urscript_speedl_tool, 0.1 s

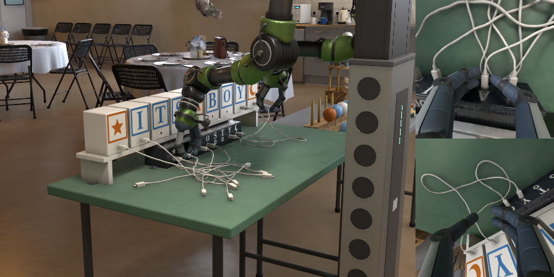R 218 398 2111, -23 95 21, -90 -13 -41, 22, tips 0 -20 146, 12 19 146, -12 19 147. L -65 490 1826, 3 99 15, -60 14 -79, 18, tips 0 18 145, 12 -17 146, -12 -17 146. Base. Camera 1328, 0 24 97, 100 1 0

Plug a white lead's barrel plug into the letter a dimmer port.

speedl(in_tool([0.210, 0.062, -0.012, -0.21, -0.05, 1.54]), a=5) # right
rq_move(212) # right
set_thumb([0.000, 0.000, 0.000]) # right
set_index([0.000, 0.000, 0.000]) # right
set_middle([0.000, 0.000, 0.000]) # right
speedl(in_tool([0.031, 0.004, -0.141, 0.00, 0.00, 0.00]), a=5) # left
rq_move(208) # left
set_thumb([0.000, -0.009, -0.001]) # left
set_index([0.000, 0.011, -0.001]) # left
set_middle([0.000, 0.000, 0.000]) # left
set_base([0.000, 0.000, 0.00])
